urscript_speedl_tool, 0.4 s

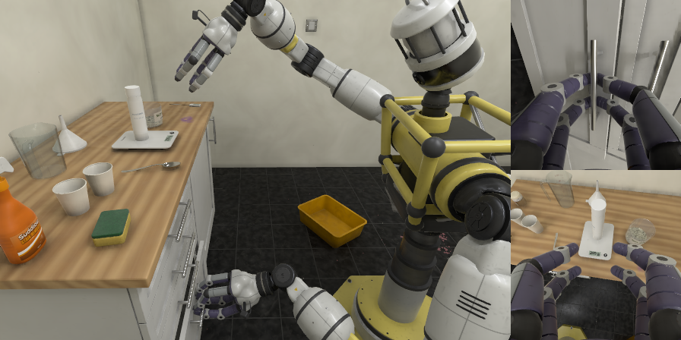R -244 228 1098, -66 74 -11, -17 -1 98, 73, tips 30 -49 235, 29 50 235, -29 48 235, -29 -48 235. L -204 969 731, -94 35 -2, -35 -94 -1, 0, tips 29 6 232, 29 -12 237, -29 -10 235, -29 9 232. Camera 1188, 0 48 87, 100 0 0

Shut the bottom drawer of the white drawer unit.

speedl(in_tool([0.000, 0.000, 0.000, 0.00, 0.00, 0.00]), a=5) # right
rq_move(163) # right
set_thumb([0.000, 0.000, 0.000]) # right
set_index([0.000, 0.000, 0.000]) # right
set_middle([0.000, 0.000, 0.000]) # right
set_ring([0.000, 0.000, 0.000]) # right
speedl(in_tool([-0.002, 0.020, 0.053, -0.02, -0.01, 0.01]), a=5) # left
rq_move(255) # left
set_thumb([0.000, 0.000, 0.000]) # left
set_index([0.000, 0.000, 0.000]) # left
set_middle([0.000, 0.000, 0.000]) # left
set_ring([0.000, 0.000, 0.000]) # left
